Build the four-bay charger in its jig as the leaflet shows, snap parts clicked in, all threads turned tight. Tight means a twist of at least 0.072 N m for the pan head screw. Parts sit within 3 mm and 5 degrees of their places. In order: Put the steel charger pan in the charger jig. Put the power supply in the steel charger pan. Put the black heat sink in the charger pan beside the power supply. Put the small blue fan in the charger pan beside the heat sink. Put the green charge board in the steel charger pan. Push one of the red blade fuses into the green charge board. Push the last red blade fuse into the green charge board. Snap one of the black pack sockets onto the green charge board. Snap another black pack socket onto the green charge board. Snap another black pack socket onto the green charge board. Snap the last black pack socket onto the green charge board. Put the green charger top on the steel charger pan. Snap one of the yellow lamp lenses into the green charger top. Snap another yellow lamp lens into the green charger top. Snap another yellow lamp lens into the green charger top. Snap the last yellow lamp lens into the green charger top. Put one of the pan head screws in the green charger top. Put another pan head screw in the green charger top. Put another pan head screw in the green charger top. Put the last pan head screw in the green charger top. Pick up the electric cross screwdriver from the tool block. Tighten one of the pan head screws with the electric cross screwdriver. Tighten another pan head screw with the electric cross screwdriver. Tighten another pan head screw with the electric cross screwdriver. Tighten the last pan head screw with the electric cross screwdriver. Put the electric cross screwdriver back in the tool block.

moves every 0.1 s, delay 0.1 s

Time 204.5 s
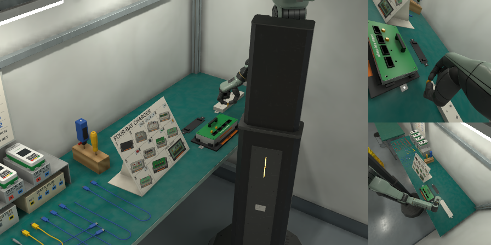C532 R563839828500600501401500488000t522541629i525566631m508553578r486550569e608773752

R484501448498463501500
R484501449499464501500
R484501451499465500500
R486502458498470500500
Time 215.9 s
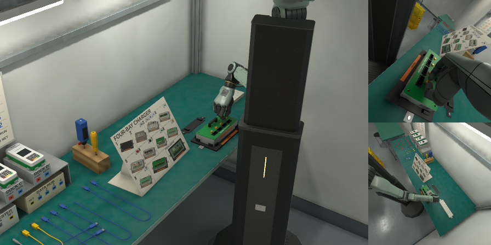C532 R559842803499600499443498418000t522542629i525566631m508553579r486551570e604772753

hold
R501501500
R501503500500499501500
R500507500
R500509500500500500500
R500506500
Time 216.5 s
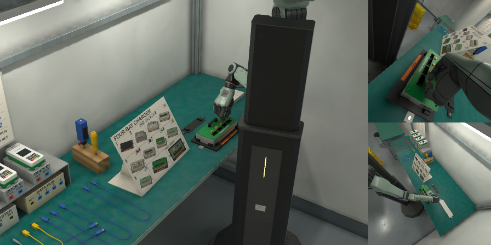C532 R559845803498600499444498417000t522542629i525566631m508553579r486551570e604772754

hold
hold
hold
R500501500t502507497i501493496m500501500
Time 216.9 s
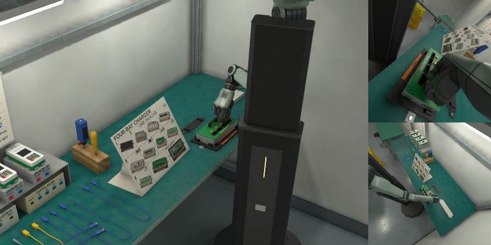C532 R559845803498600499444498417000t522542629i525566631m508553579r486551570e604772754

R500502500t502511495i502490494
R500504500t502512494i502489493m500501499r500501499
R500506499t502513494i502488493m500501498r500501498
R500509499
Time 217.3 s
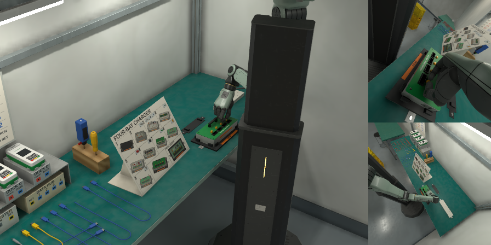C532 R559846803498600499444498417000t523542629i525566630m508554578r486551569e604772754

R501512499m500500498
R501511499t501513494
hold
hold
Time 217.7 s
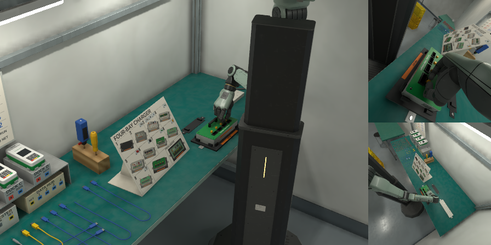C532 R559847803498600499444498417000t523541628i525566629m508554576r486552568e604772754

R501504499t500507498i501494498
R501499499t500500501i500499500
R500499500t500499500i500501500
hold
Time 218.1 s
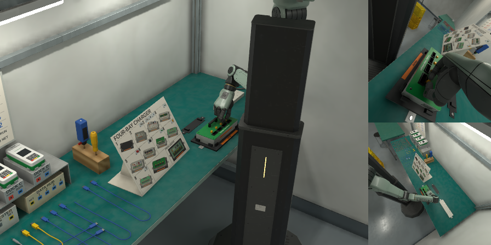C532 R559846803499600499444498417000t522541628i525566630m508554576r486552568e604772754

Rt500498500i500502500
Rt500498500
R500499500t500495500i499507500m500499503r500499502
R500498500t500493501i499509500m500499507r500498506
